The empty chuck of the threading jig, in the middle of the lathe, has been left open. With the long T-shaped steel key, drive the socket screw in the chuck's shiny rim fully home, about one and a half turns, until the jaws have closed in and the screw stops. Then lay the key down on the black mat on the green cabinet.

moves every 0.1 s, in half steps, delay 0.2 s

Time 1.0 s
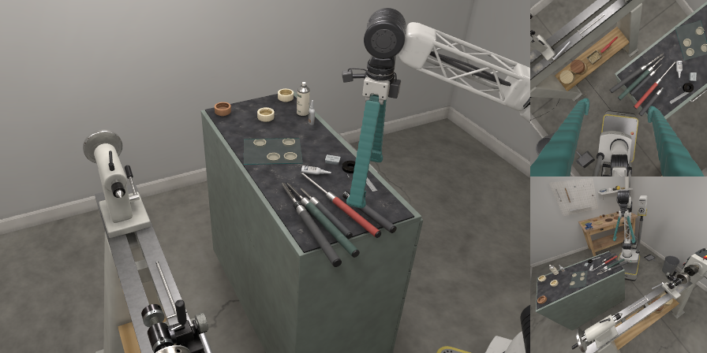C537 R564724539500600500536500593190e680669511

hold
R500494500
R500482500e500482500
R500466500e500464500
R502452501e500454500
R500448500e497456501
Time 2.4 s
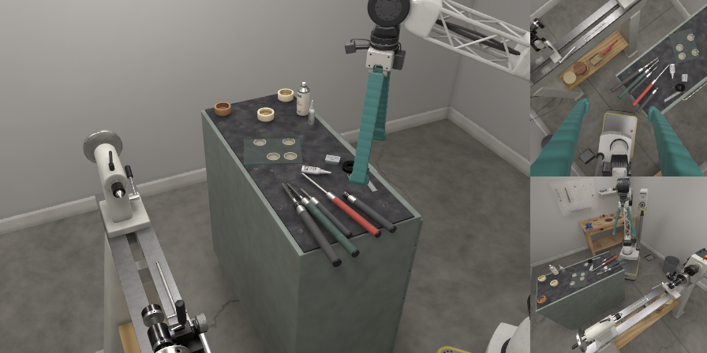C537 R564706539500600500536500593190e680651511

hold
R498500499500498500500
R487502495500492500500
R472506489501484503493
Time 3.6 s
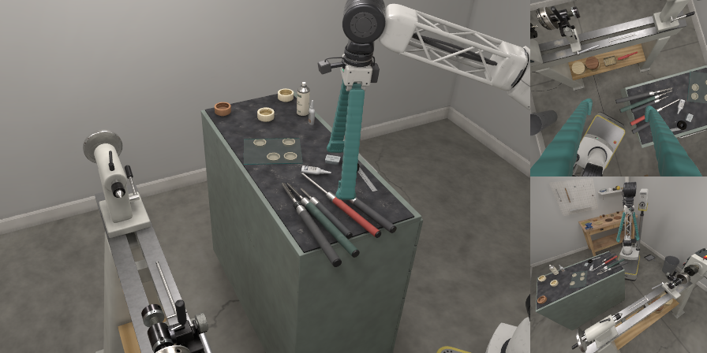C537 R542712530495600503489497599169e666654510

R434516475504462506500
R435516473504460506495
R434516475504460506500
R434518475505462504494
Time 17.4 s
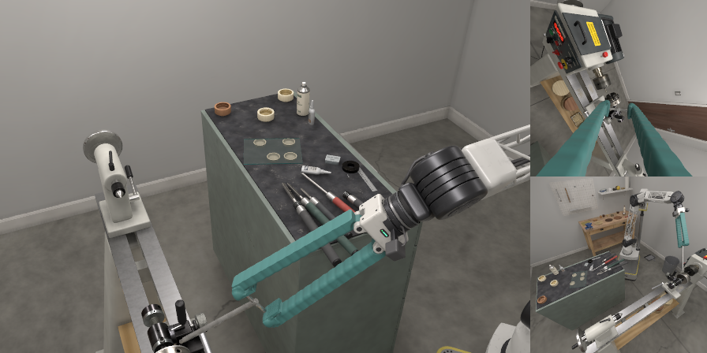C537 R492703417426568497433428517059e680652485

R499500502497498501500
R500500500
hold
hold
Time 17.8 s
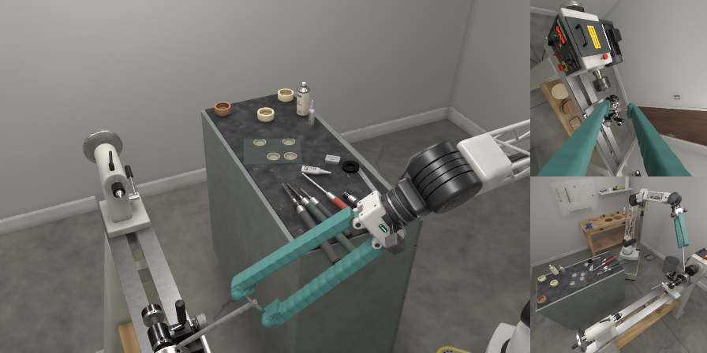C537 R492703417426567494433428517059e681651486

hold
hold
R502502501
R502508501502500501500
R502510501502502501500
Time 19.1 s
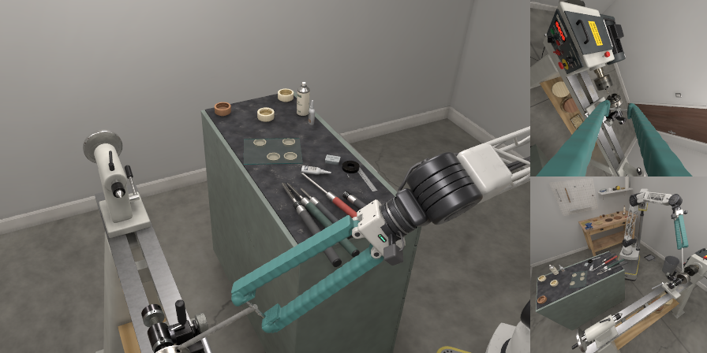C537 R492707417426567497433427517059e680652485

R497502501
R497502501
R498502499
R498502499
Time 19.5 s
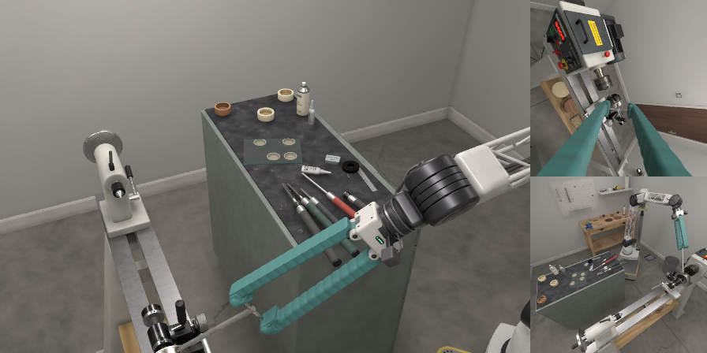C537 R491708417426567497433428517059e679652485

R500498500
hold
hold
hold
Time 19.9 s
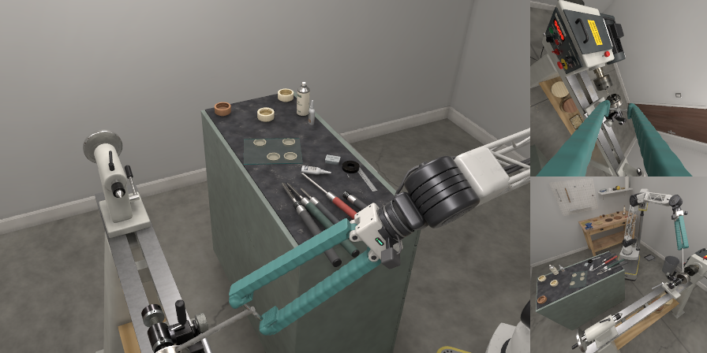C537 R491708417426567497433427517059e679652484

hold
hold
R503502497
R507504494
R507506492
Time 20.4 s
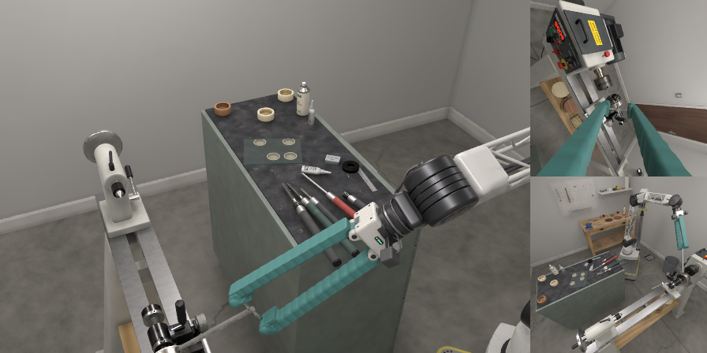C537 R491708417426567497433427517059e679652485

R504506495
R501504498497498497500
R495500502496496494500
R487492512494494489500
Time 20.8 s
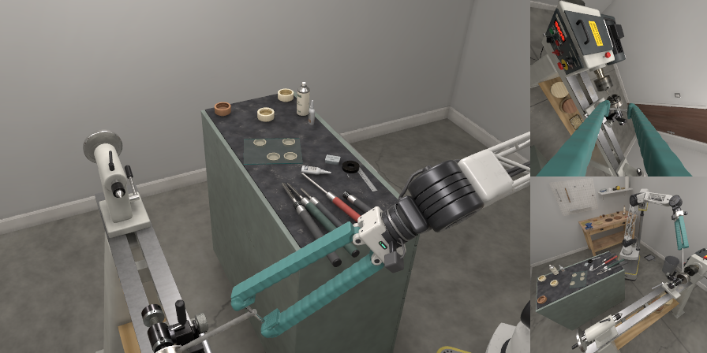C537 R492709415425566498434426517059e681651485

R481486520491494485500
R473482528490492483500
R471482534487490484500
R468482536486490486500
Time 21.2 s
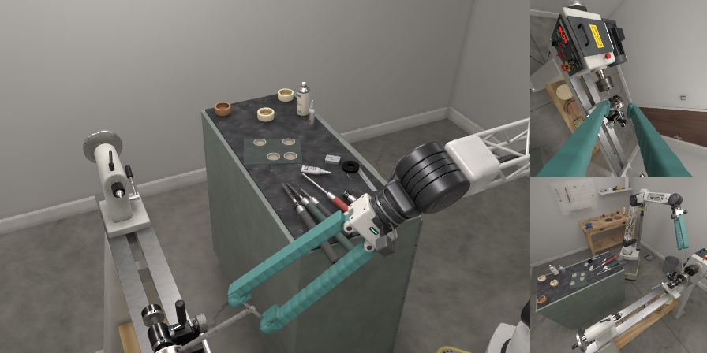C537 R490707418432573491427434517059e673653485

R470486537486490488500
R470488537487492488500
R470490537489492489500
R471492534491492490500
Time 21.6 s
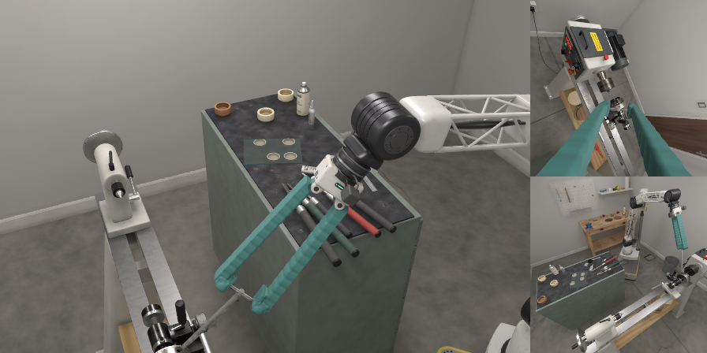C537 R485703425443579477418446517059e660656488

R470494531493494491500
R470494520497496492500
R471494508500498494500
R477498497502500494500
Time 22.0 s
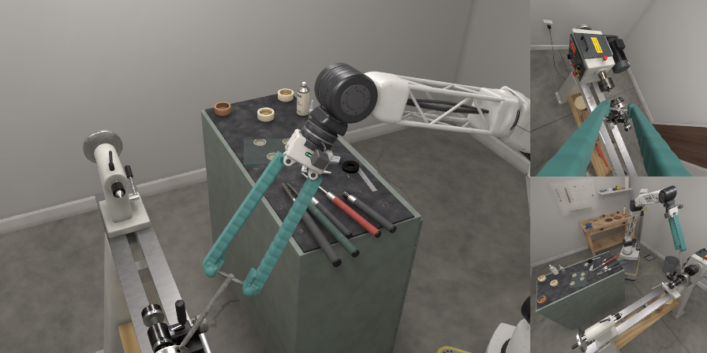C537 R479700432452582469413454516059e646661490

R484502496
R491504496502502501500
hold
hold
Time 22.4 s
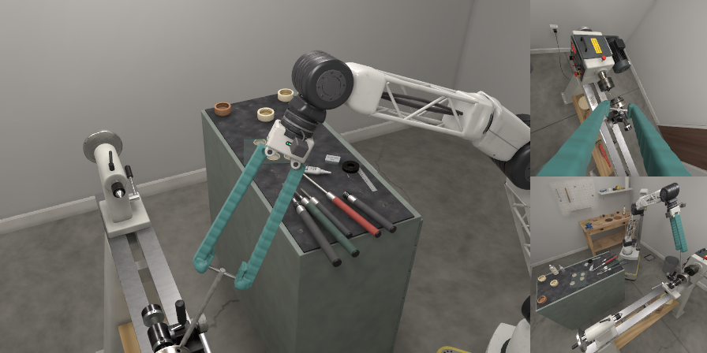C537 R476699432456584469410458515059e636665488

hold
R496502500
R497498501
R502492501
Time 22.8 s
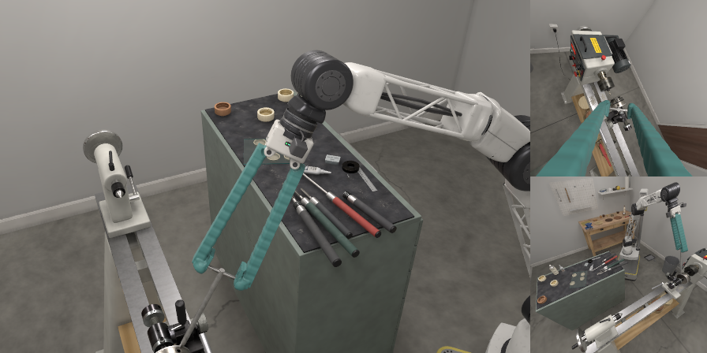C537 R476699432456584469410458515059e636665488

R506486502
R512478503
R511478505
R512488498501502503500
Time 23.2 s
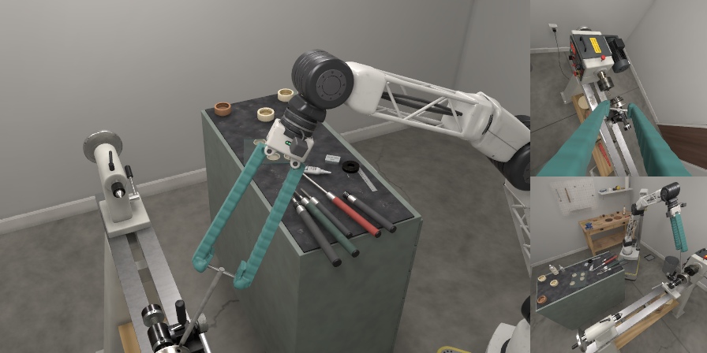C537 R476697433455584470411457515059e638665488

R513502490503504508500
R521508480505506513500
R527510476508506516500
R531512472510508517500
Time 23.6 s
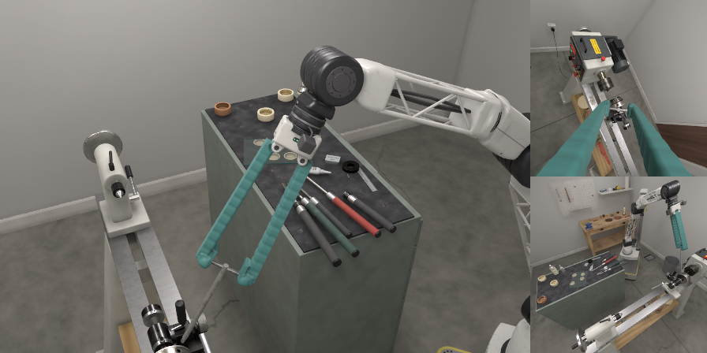C537 R479696431451583472413454516059e647661488

R529514471510508517500
R529514471508506516500
R529514471507506516500
R528514473507506516500
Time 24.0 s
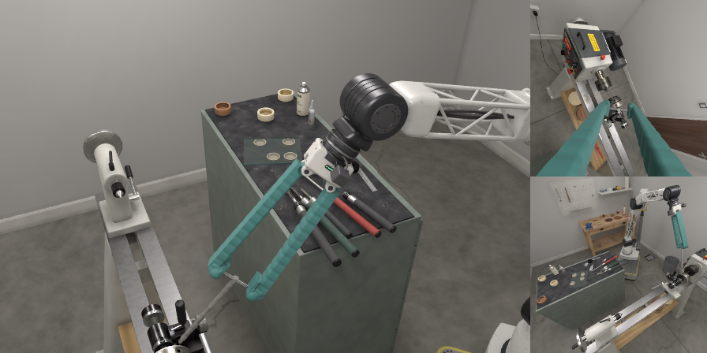C537 R484699426439577481421442517059e666654487

R526512474507506514500
R524512478506506511500
R518508482505504509500
R514506486504502506500
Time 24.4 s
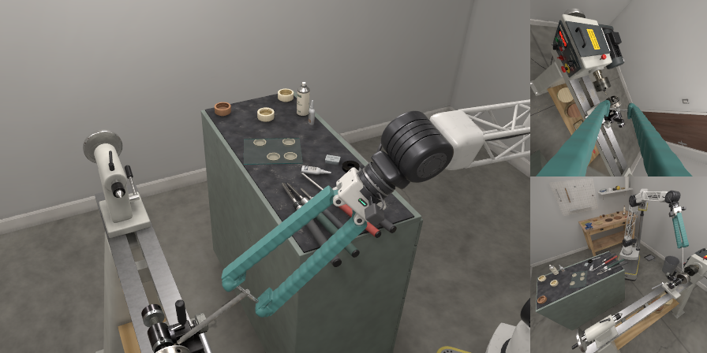C537 R490702420430570489429432518059e679652487

R508504490502500505500
R504502495
hold
R502498501
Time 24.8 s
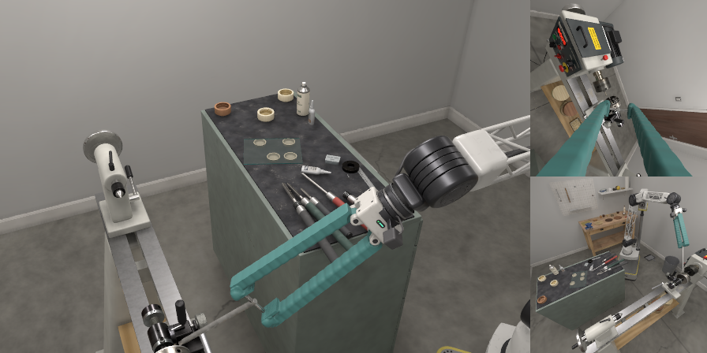C537 R492704417426567492433428517059e682651487

hold
hold
hold
hold
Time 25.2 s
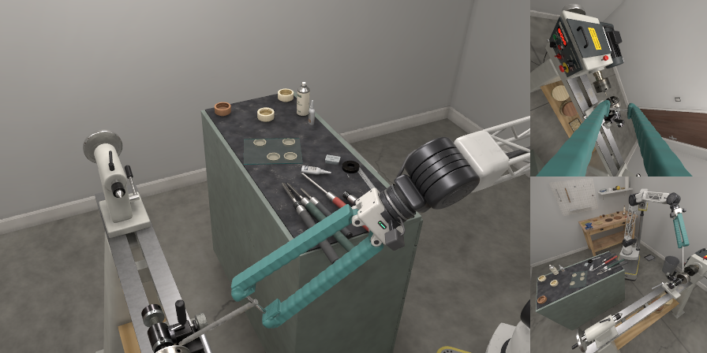C537 R492704417426567491433428517059e682651487

R499502502
R499508502
R500510504
R500510504499500502500
R500510504
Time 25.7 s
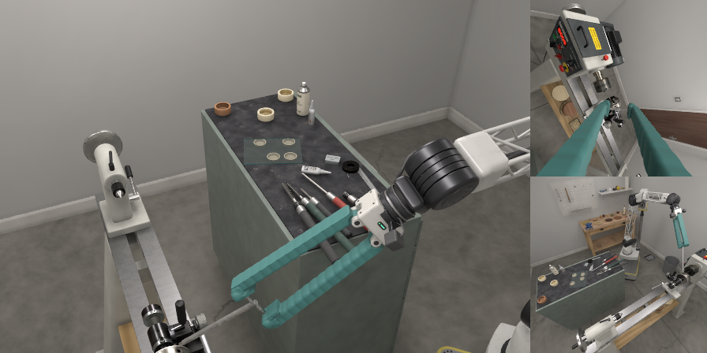C537 R492705417426567491433428517059e682651488

R501510503
R499506502500498500500
R497504501
R496504500
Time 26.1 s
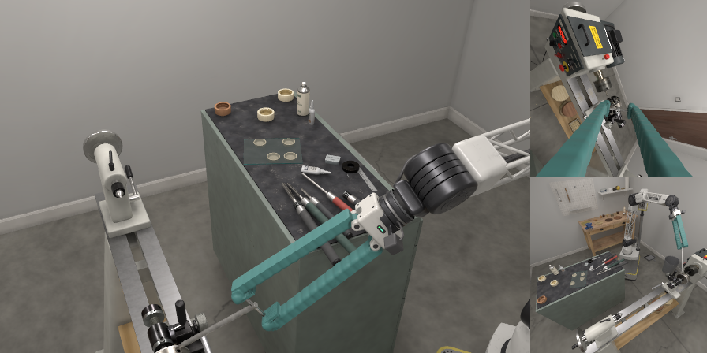C537 R492707418426566491433428517059e683651488

R496502498
R498502499
R498502499
R497502501
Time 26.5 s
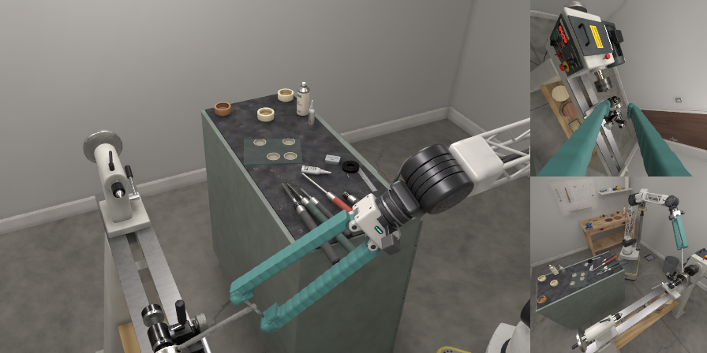C537 R491708418426567490433428517059e682651488

R496502500
hold
R498500499
R496502498
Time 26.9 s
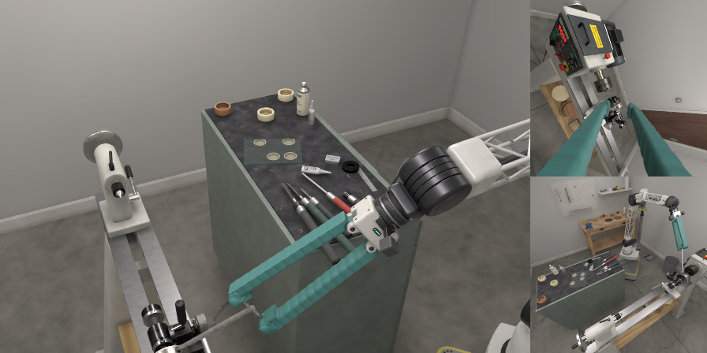C537 R491709418426567490433428517059e682651488

R502498501
hold
R501498503
hold
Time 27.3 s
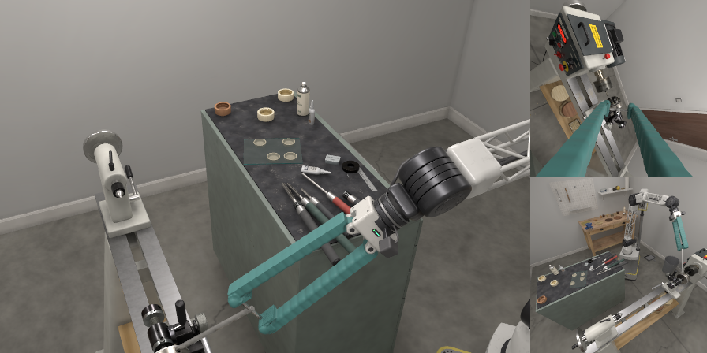C537 R491709417426567490433428516059e682651488

hold
hold
R503500497
R505504493
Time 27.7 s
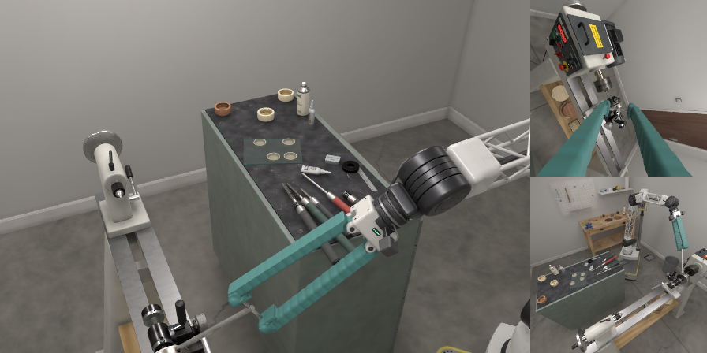C537 R491709418426567490433428517059e682651488

R506506492
R505506493
R501502498497500497500
R496496505496498494500
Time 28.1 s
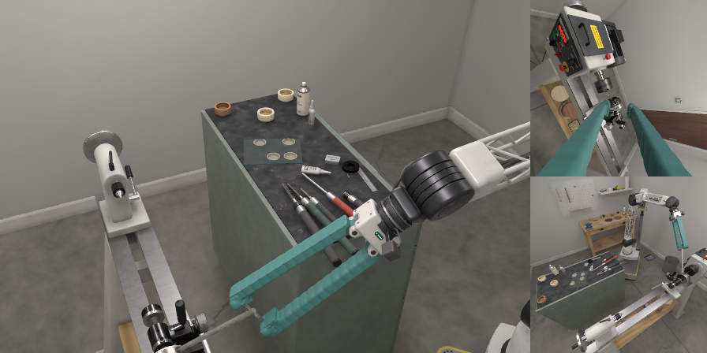C537 R491710416425566491434427516059e683651488

R488490513494494489500
R483484521492492488500
R475480529488492487500
R472480532488492487500
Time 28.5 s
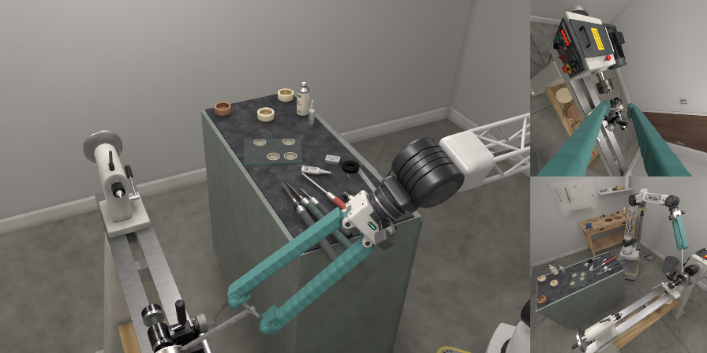C537 R490708418432571485427434517059e677652488

R470482535487492488500
R470486535487490488500
R471488538487490488500
R470488535487492488500
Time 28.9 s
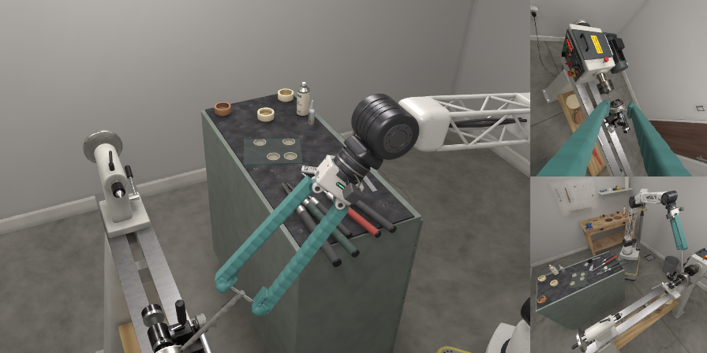C537 R485704425442577473419445517059e665655490

R471492534489494489500
R473492530492494493500
R473492519496496494500
R474492506500498494500
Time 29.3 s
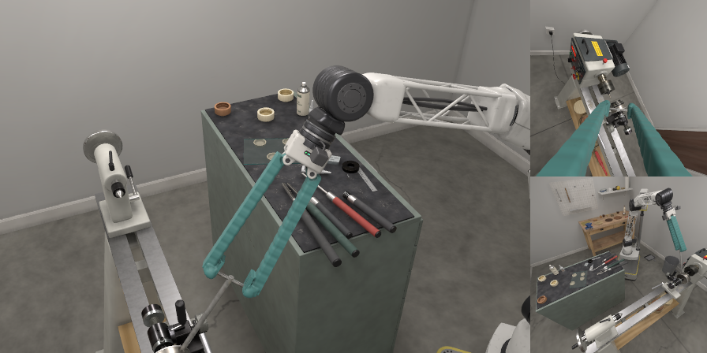C537 R479701432452579463412455516059e650659493

R479494498503500497500
R486498497503502499500
hold
R494502498
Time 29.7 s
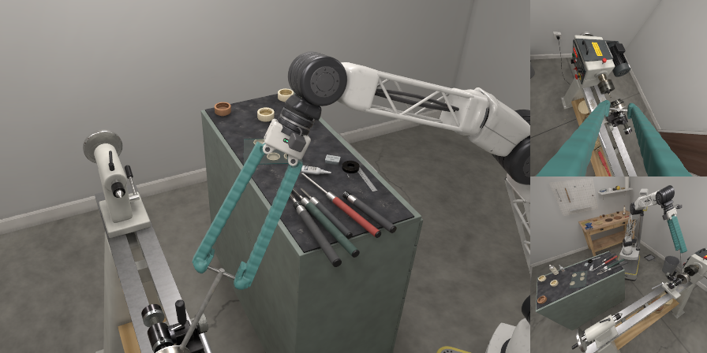C537 R475700433457582463410459515059e637665492

hold
hold
hold
R499504497
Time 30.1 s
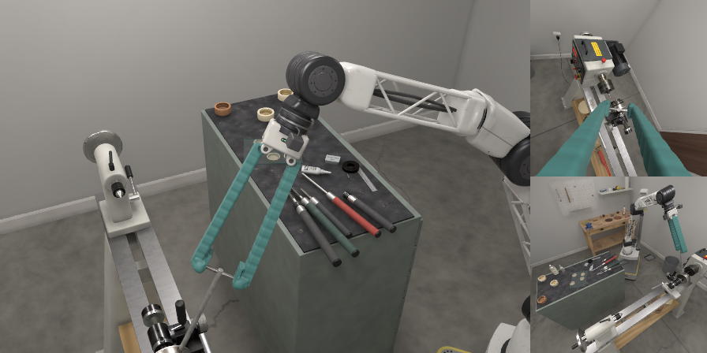C537 R475700433457582463410459515059e637665492

hold
R499506497
R499508497
hold
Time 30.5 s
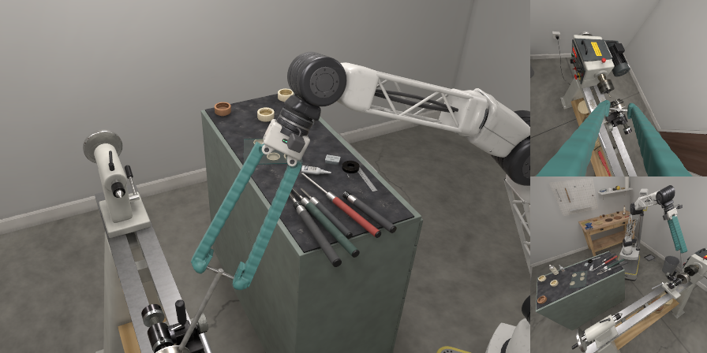C537 R475700433456582463410459515059e638664492

R497510497
R497508497
R495510496
hold
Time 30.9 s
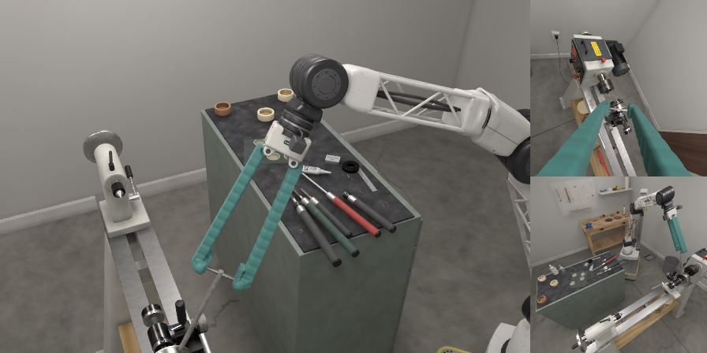C537 R475700433455581463411458515059e639664492

hold
R499504497506512496500
R503496499512524492500
R503496497515530489500
